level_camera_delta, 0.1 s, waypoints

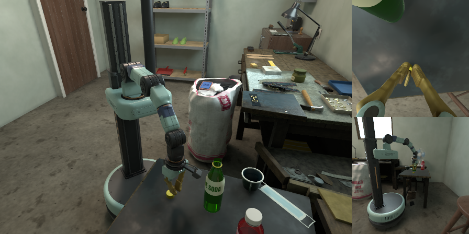R -1 610 552, 0 100 0, -71 0 -71, 6. Camera 1167, 0 49 87, 100 0 0

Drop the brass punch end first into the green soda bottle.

R500500500500500500497
